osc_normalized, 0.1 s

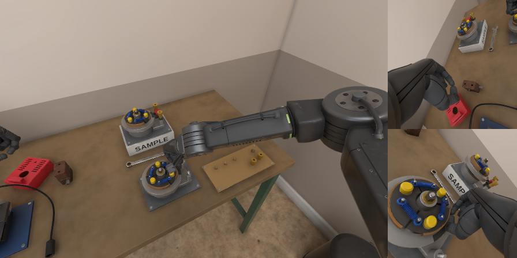R 490 54 58, 0 0 -100, 76 65 0, 0, tips 14 32 90, 16 47 92, 5 37 62, -8 34 55, -18 33 50. L 419 432 197, 0 0 -100, -95 31 0, 0, tips 14 -32 90, 15 -47 91, 5 -36 62, -8 -34 56, -18 -33 50. Base. Camera 136 -1 539, 73 -2 -68, -3 -100 0

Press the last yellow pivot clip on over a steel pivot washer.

[-0.003, 0.002, -0.002, 0.000, 0.000, 0.000, 1.00, 0.000, 0.000, 0.000, 0.000, 0.000, 0.000, 0.000, 0.000, 0.000, 0.000, 0.000, 0.000, 0.000, 0.000, 0.000, 0.000, 0.000, 0.000, 0.000, 0.000, 0.000, 1.00, 0.000, 0.000, 0.000, 0.000, 0.000, 0.000, 0.000, 0.000, 0.000, 0.000, 0.000, 0.000, 0.000, 0.000, 0.000, 0.000, 0.000, 0.000]
